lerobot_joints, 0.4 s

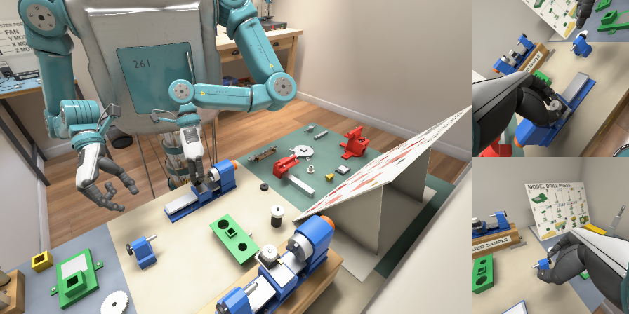R joints 2 20 -24 130 -1 -70 78, 439 -123 142, 32 56 -76, 87 -50 0, 20, tips 16 23 125, 15 72 125, 7 44 74. L joints 47 21 -87 123 7 -105 93, 339 39 83, -1 0 -100, -100 -9 1, 20, tips 15 -29 124, 25 -64 125, 6 -64 125. Torso joints 365. Base. Camera 833 23 503, -77 21 -61, 29 96 -3
{"right_j1.pos": 2.3, "right_j2.pos": 19.6, "right_j3.pos": -24.0, "right_j4.pos": 130.0, "right_j5.pos": -1.4, "right_j6.pos": -69.6, "right_j7.pos": 77.6, "right_grip.pos": 21, "right_thumb_x.pos": 15.5, "right_thumb_y.pos": 22.8, "right_thumb_z.pos": 124.5, "right_index_x.pos": 15.2, "right_index_y.pos": 72.0, "right_index_z.pos": 125.1, "right_middle_x.pos": 6.5, "right_middle_y.pos": 43.7, "right_middle_z.pos": 73.7, "left_j1.pos": 46.8, "left_j2.pos": 21.3, "left_j3.pos": -87.3, "left_j4.pos": 123.1, "left_j5.pos": 6.6, "left_j6.pos": -105.0, "left_j7.pos": 93.0, "left_grip.pos": 20, "left_thumb_x.pos": 15.1, "left_thumb_y.pos": -29.3, "left_thumb_z.pos": 123.9, "left_index_x.pos": 24.6, "left_index_y.pos": -63.9, "left_index_z.pos": 125.2, "left_middle_x.pos": 6.4, "left_middle_y.pos": -64.0, "left_middle_z.pos": 124.9, "t1.pos": 365.2, "forward.pos": 0.0, "left.pos": 0.0, "turn_left.pos": 0.0}

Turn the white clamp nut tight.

{"right_j1.pos": 2.2, "right_j2.pos": 19.6, "right_j3.pos": -24.0, "right_j4.pos": 130.0, "right_j5.pos": -1.4, "right_j6.pos": -69.6, "right_j7.pos": 77.6, "right_grip.pos": 21, "right_thumb_x.pos": 15.8, "right_thumb_y.pos": 23.4, "right_thumb_z.pos": 124.6, "right_index_x.pos": 15.1, "right_index_y.pos": 71.8, "right_index_z.pos": 125.1, "right_middle_x.pos": 6.5, "right_middle_y.pos": 43.7, "right_middle_z.pos": 73.1, "left_j1.pos": 49.9, "left_j2.pos": 25.1, "left_j3.pos": -89.9, "left_j4.pos": 125.2, "left_j5.pos": 8.6, "left_j6.pos": -96.7, "left_j7.pos": 86.7, "left_grip.pos": 2, "left_thumb_x.pos": 16.0, "left_thumb_y.pos": -36.2, "left_thumb_z.pos": 121.9, "left_index_x.pos": 23.5, "left_index_y.pos": -60.0, "left_index_z.pos": 124.3, "left_middle_x.pos": 6.4, "left_middle_y.pos": -60.7, "left_middle_z.pos": 124.0, "t1.pos": 365.1, "forward.pos": 0.0, "left.pos": -0.1, "turn_left.pos": 0.0}
